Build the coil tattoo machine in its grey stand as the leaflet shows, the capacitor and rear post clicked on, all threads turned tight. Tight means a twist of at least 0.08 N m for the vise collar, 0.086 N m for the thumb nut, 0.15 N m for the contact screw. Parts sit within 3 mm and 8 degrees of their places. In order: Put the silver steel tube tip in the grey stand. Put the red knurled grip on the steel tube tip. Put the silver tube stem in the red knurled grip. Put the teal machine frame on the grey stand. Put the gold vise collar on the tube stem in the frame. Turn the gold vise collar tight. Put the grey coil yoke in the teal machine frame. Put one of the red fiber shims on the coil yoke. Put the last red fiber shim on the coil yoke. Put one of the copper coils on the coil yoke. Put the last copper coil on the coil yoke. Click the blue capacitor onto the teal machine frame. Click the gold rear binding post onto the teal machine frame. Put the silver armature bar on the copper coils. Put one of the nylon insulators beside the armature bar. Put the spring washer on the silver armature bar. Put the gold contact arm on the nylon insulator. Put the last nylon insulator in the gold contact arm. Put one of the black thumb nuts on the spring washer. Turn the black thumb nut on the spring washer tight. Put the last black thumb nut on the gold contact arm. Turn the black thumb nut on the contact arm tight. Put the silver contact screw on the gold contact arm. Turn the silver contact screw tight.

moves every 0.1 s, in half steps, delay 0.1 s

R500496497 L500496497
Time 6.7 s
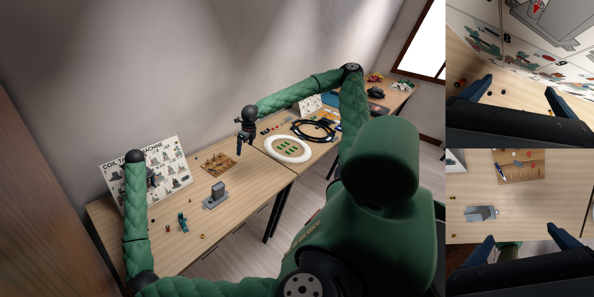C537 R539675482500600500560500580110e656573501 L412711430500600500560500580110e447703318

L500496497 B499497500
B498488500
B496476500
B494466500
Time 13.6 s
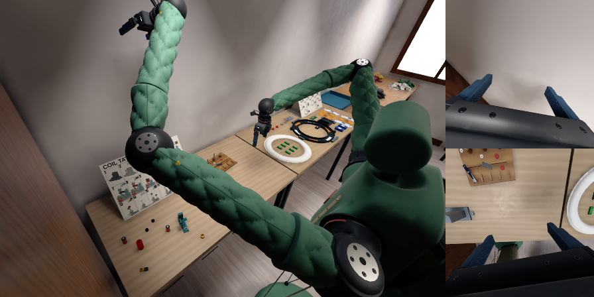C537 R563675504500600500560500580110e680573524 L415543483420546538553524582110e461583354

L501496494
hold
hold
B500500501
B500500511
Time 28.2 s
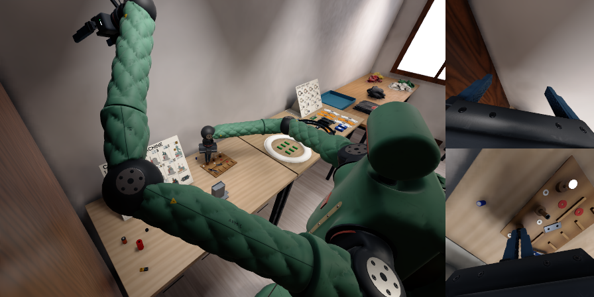C537 R488729518500600500598500522006e613663534 L394543443415547524538524589110e462583324

hold
hold
hold
hold
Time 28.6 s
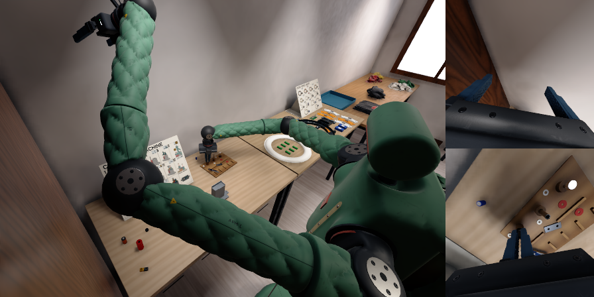C537 R488729517500600500598500522006e613663534 L394543443415547524538524589110e462583324

R500486497
R500476497
R502462499
R498452494
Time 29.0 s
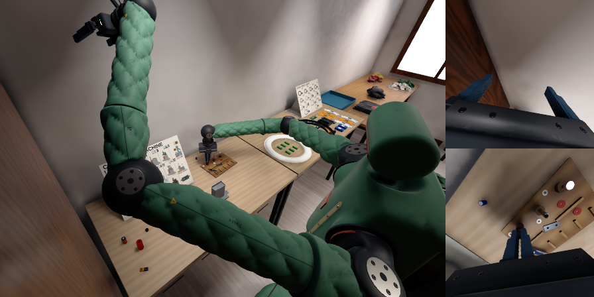C537 R488727518500600500598500522006e613663535 L394543443415547524538524589110e462583324

R480456472500504500500
R460468445500510500500
R456476417500520500500
R466480399500528500500
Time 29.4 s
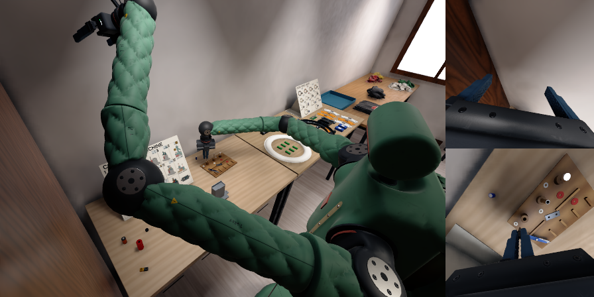C537 R483719512500600500598500519006e608661534 L395542443415546524538524590110e462583324

R480484387500534500500
R491488381500536500500
R499490382500536500500
R506494384500536500500
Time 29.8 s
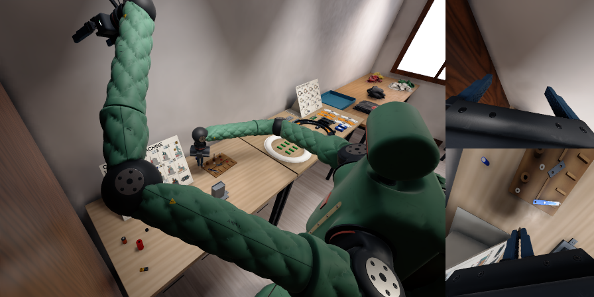C537 R478716488500600500600500494006e598664530 L394543443415547524538524589110e462583324

R513498386500536500500
R519500381500536500500
R527502385500536500500
R535506391500534500500
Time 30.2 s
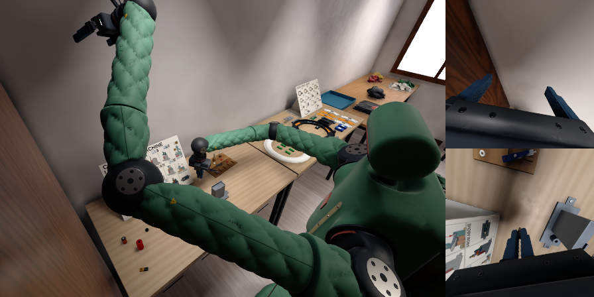C537 R480716463500600501594500467006e590669525 L394543443415547524538524589110e462583324

R545508404500528500500
R551510420500520500500
R552512444
R546512468
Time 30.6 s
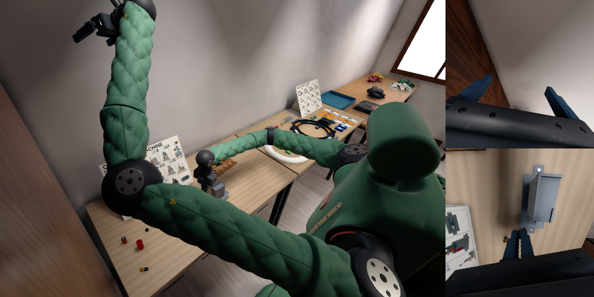C537 R489718442500600501585501448006e586676521 L394543443415547524538524589110e462583324

R528512487499500498500
R512510498
R503506500
R500502500
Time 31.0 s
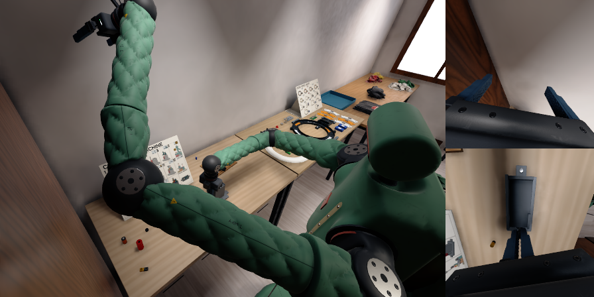C537 R496721439500600500585500447006e589678521 L395542443415546524538524589110e462583324

hold
hold
hold
hold
hold
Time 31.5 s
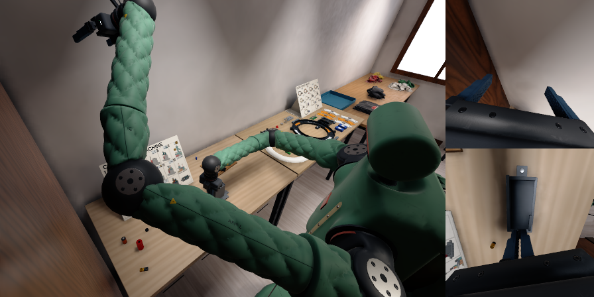C537 R496722439500600500585500447006e589678521 L394543443415547524538524589110e462583324

hold
hold
R502498496
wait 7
R503498500
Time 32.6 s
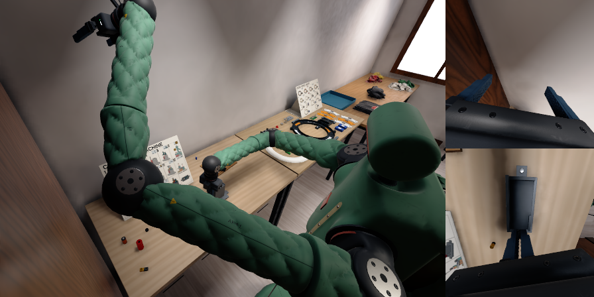C537 R496722439500600500585500447006e590678521 L394543443415547524538524589110e462583324

hold
R503500500
R502502499
R500504497
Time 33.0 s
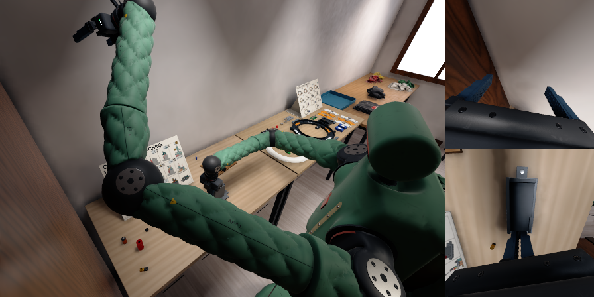C537 R496722440500600500585500447006e590678521 L394543443415547524538524589110e462583324

R502504496
R502506496
R500508497
R500510497
